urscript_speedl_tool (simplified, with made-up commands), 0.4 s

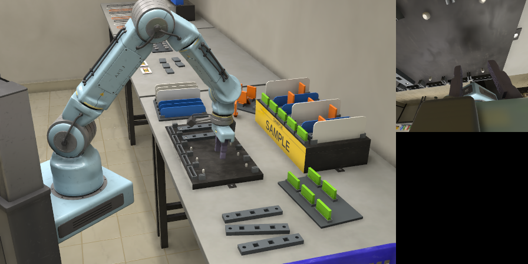R 57 692 1354, -10 100 -3, 25 0 -97, 44. Base. Camera 765, 0 42 91, 100 1 0

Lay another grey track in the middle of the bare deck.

speedl(in_tool([-0.011, 0.261, 0.016, 0.01, 0.09, 0.01]), a=5)
rq_move(99)
set_base([0.000, 0.000, 0.000])
